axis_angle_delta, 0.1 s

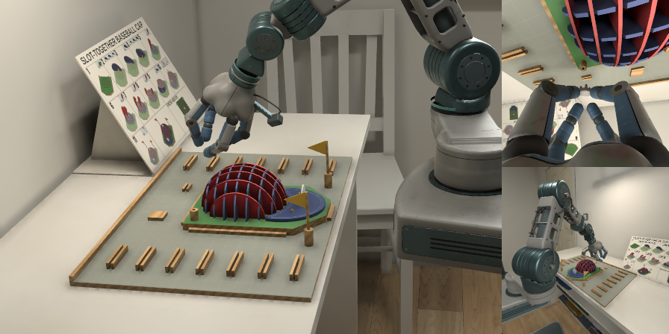R 572 28 878, 53 -4 -84, 65 65 38, 23, tips 0 -25 157, 24 0 157, 0 17 154, -18 0 154. Base. Camera -162 1407 1426, 39 -84 -36, -91 -41 -5

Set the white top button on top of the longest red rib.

position: -4.2 2.7 1.3; rotation: -0.02 0.08 -1.00 6.5; gripper: 0.9; thumb: 0.0 0.4 -0.2; index: -0.6 0.0 -0.3; middle: 0.0 0.0 0.0; ring: 0.0 0.0 0.0
base: 0.0 0.0 0.0
